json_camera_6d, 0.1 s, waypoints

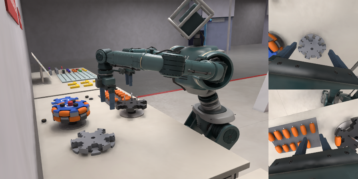R -36 -40 1515, 4 97 25, 45 20 -87, 42. L -120 60 990, 2 97 26, 45 22 -87, 110. Base. Camera 480, -4 -97 -26
{"right": {"position": [-0.036, -0.040, 1.515], "rotation": [0.895, -0.146, 0.422, 0.445, 0.205, -0.872], "gripper": 0.042}, "left": {"position": [-0.120, 0.060, 0.990], "rotation": [0.895, -0.137, 0.425, 0.446, 0.222, -0.867], "gripper": 0.110}, "base": [0.000, 0.000, 0.000]}

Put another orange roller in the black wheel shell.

{"right": {"position": [-0.035, -0.031, 1.518], "rotation": [0.899, -0.145, 0.414, 0.436, 0.192, -0.879], "gripper": 0.042}, "left": {"position": [-0.121, 0.059, 0.990], "rotation": [0.895, -0.137, 0.425, 0.446, 0.222, -0.867], "gripper": 0.110}, "base": [0.000, 0.000, 0.000]}
